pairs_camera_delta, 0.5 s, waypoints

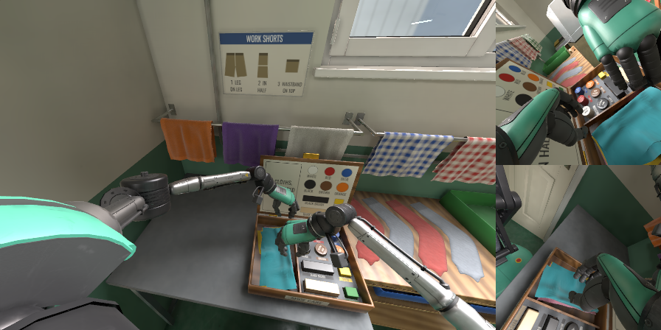R 141 283 533, 8 81 58, -97 -6 22, 25, tips 15 27 124, 21 67 126, 4 67 125, -13 67 122, -28 69 109. L 148 198 661, 12 82 56, -98 0 20, 26, tips 15 -27 125, 21 -67 126, 4 -68 125, -13 -68 121, -27 -70 110. Base. Head 26 35. Camera 719, 0 -81 -58

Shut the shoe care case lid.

R: position x=+15 y=-23 z=-10 rotation rx=+0.9 ry=+6.9 rz=+7.9 grip=+3 thumb thumb_x=+0 thumb_y=-2 thumb_z=+0 index index_x=+0 index_y=+1 index_z=+0 middle middle_x=+0 middle_y=+1 middle_z=+0 ring ring_x=+0 ring_y=+1 ring_z=+0 little little_x=+0 little_y=+2 little_z=+0 | L: position x=-30 y=-4 z=-3 rotation rx=+0.1 ry=+0.4 rz=+0.2 grip=+6 thumb thumb_x=+0 thumb_y=+4 thumb_z=+0 index index_x=+0 index_y=-3 index_z=+0 middle middle_x=+0 middle_y=-2 middle_z=+0 ring ring_x=+0 ring_y=-3 ring_z=+0 little little_x=+0 little_y=-3 little_z=+0 | base forward=+0 left=+0 turn_left=+0.0
